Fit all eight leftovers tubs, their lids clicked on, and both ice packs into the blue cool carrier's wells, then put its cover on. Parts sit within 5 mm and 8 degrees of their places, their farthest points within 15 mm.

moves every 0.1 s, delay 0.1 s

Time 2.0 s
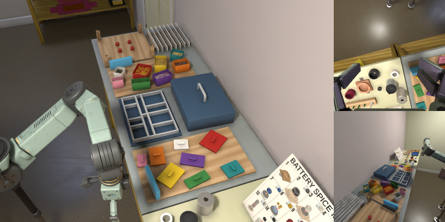C545 R458718368500600500496500600120e422681448

hold
B502502500
B506507500
B513515500
B520522500
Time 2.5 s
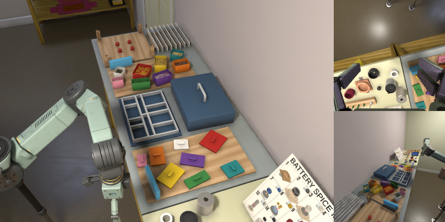C545 R460718371500600500496500600120e424681450

B526529500
B530534500
B533539499
B536541499
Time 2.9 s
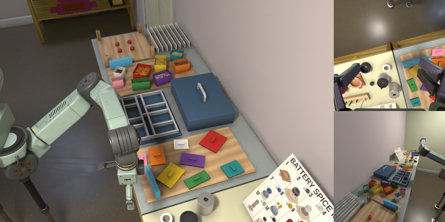C545 R469718382500600500496500600120e432681460

B537542499
B537542500
B535540500
B533537500
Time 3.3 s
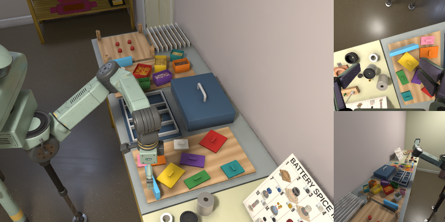C545 R485718402500600500496500600120e450681482

B528532500
B524527500
B517520500
B511513499
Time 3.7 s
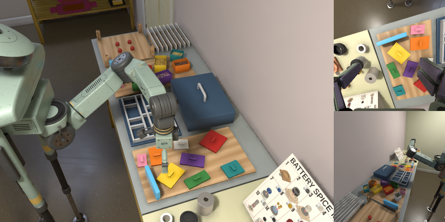C545 R495718414500600500496500600120e459682494

hold
hold
hold
R496503500500498500460 B501501500
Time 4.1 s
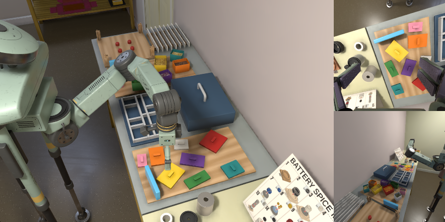C545 R496718415500600500496500600120e460682495

R493506500500495500460
R492507500500490500460
R492506499500487500460
R492506499500483500460
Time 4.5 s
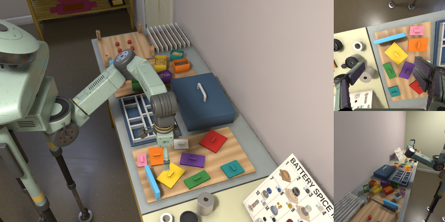C545 R493721415500600500484500599096e459681497

R492506499500481500460
R492506499500480500460e500504503
R492506499500479500460e503508503
R492507499500479500464
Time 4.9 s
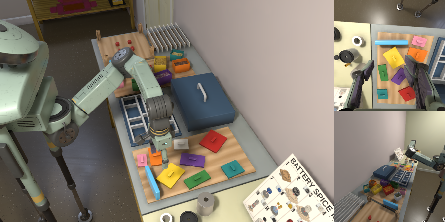C545 R490723415501600500457500590060e459681498

R492506499500479500500
R492506499500479500500e501505503
R493507499500479500500e503509503
R494508499500480501500
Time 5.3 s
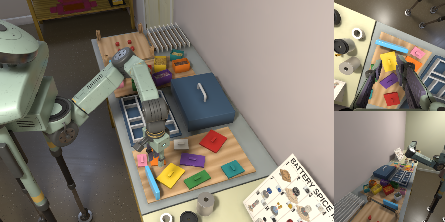C545 R487726415501600500432500574033e459682499

R494508500500479500500
R494508500500479500500e501506503
R495509500500480500500e504511503
R496510499500480500500e502506502
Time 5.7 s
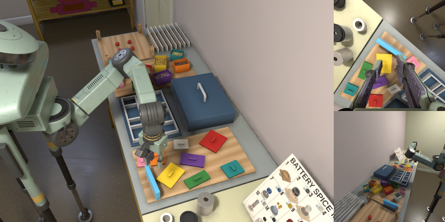C545 R484730415500600500414500551033e459684500

R496509499500479500500
R496508499500479500500e498499502
R497509500500479500500e503508502
R498510500500480500500e504509502
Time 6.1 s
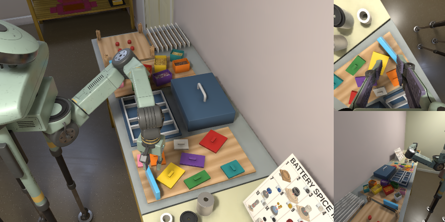C545 R483733414500600500403500523033e458684500

R497510500500480500500
R497510500500479500500e499501502
R498510500500479500500e504511502
R499510500500480500500e504511502
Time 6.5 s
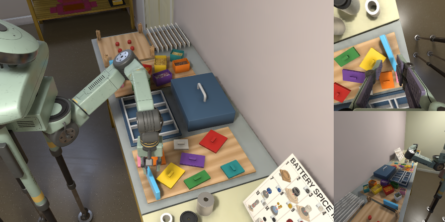C545 R482738414500600500400500494033e459687501

R499510499500481500500e501504501
R499509500500483500500
R500509500500485500500
R500510500500489500500
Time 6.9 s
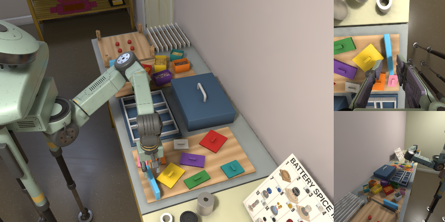C545 R482742414500600501405500470033e459687501

R500510500500493500500
R499507500500496500500
hold
hold
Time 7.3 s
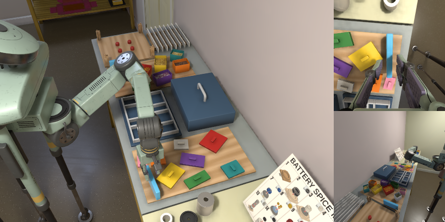C545 R482744414500600501407500463033e459687501

hold
R501507499
R501516499500501499500
R500523499
R500524500
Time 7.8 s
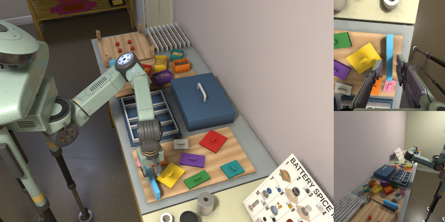C545 R482750414501600501407501463033e460689502

R500520500
R500513500499500500467
R500507500
R500504500
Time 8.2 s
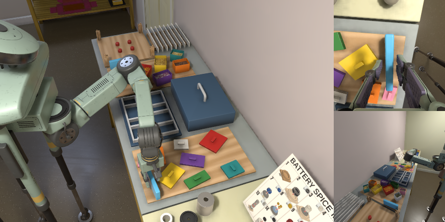C545 R482756414501600500407501464030e461692502

hold
hold
hold
hold
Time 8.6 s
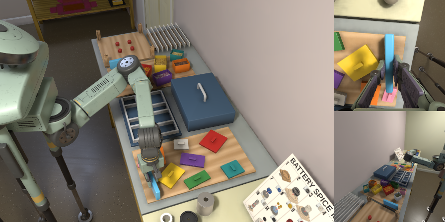C545 R482756414501600500407501464017e461692502

hold
R500492501
R500484503
R499476511
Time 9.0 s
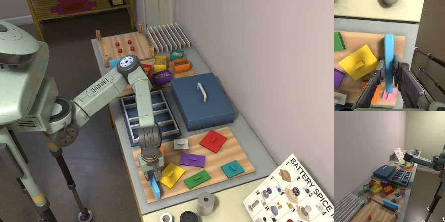C545 R482755414501600500407501464016e461692502

R498472521500501500500
R497474538
R495480550500502500500
R494488559500502500500
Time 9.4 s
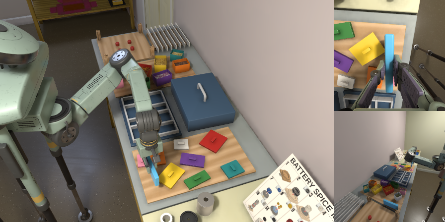C545 R481744428501600499406501465016e449690513

R494493561501503501500
R494498560501503501500
R494501559
R495503560501502500500e449512526
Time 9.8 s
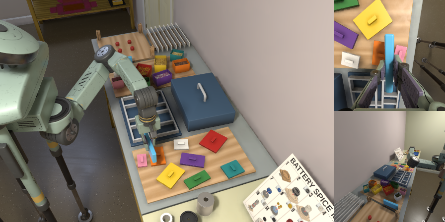C545 R478742452501600499405501468016e430696528

R495504562501502500500e444504521
R495505561500503500500e446504516
R494505558e448498510
R495506553501502500500e456498506
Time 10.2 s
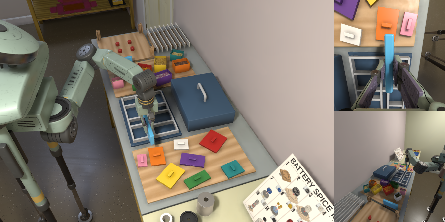C545 R476744477501600499404501472016e407699535

R495506545e467502504
R497506531
R499505520
R500503510
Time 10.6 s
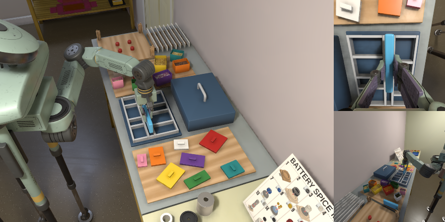C545 R475746491501600500404501473016e397700537

R500501503500500500500
hold
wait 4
R500499499
hold
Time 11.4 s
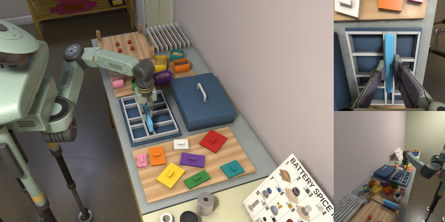C545 R475746492501600500404501473016e397701537

hold
R500500500
hold
R500503500
R500508500
R500512501
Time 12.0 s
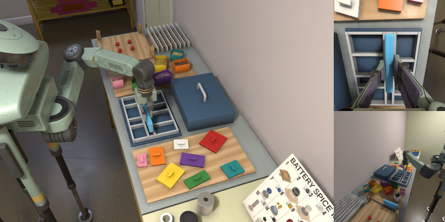C545 R475748492501600500404501473016e397701537

R499513501
R499513500
R500512499
R501511500
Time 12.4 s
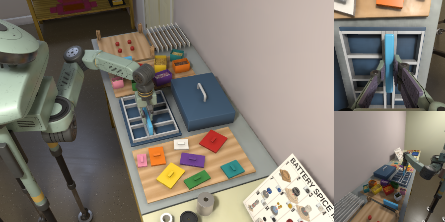C545 R475753492501600500404501473016e397704537

R500510500
R499507500
R500503500
hold
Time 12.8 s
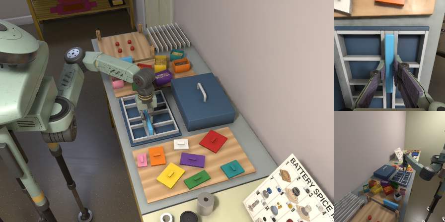C545 R475756492501600500404501473016e397705538

hold
R500502501500500500516
hold
hold
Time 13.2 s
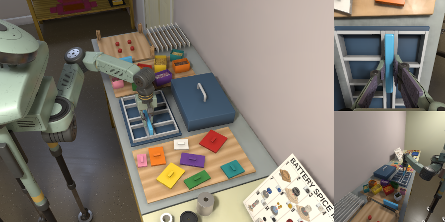C545 R475756492501600499404501473021e396706538

hold
hold
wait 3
R500493500
R499485503
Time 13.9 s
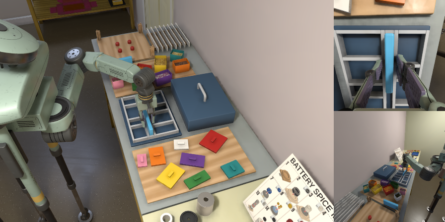C545 R475756492501600500404501473033e396705538

R495479513500498500500
R491478524500495500500
R487479535500489500500
R484483543500484501500e467484494
